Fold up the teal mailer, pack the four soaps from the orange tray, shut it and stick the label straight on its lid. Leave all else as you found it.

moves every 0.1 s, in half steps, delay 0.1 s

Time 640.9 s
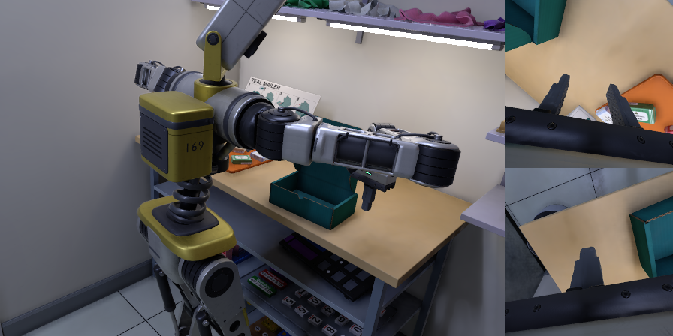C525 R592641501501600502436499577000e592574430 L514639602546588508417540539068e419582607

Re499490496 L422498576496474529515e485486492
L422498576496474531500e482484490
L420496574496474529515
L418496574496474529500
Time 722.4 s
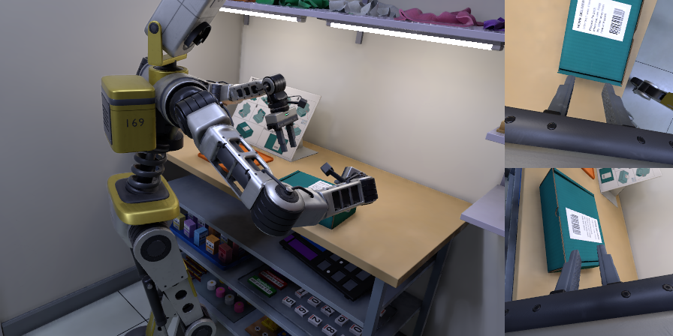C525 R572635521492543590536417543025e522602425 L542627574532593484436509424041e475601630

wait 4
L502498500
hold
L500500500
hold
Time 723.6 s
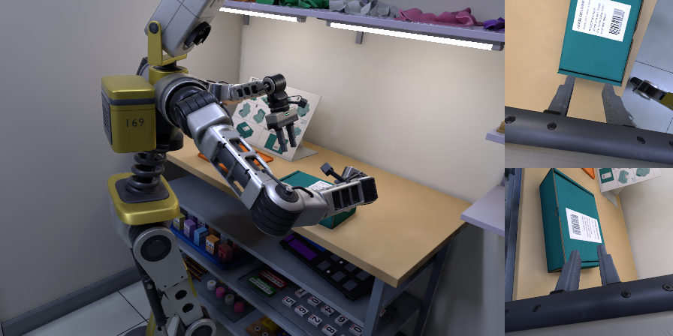C525 R572635521492543590536417543025e522602425 L542627574532593484436509424041e476601630

hold
hold
hold
hold
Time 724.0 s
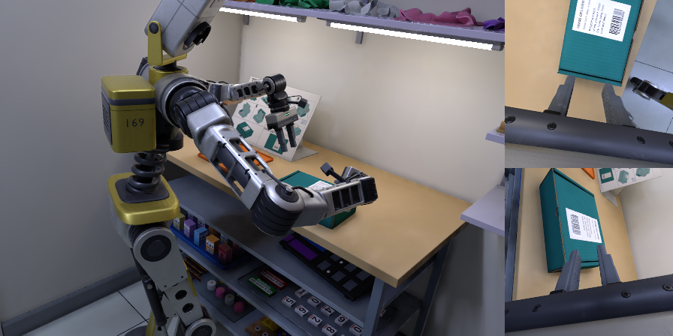C525 R572635521492543590536417543025e522602425 L542627574532593484436509424041e476601630

done
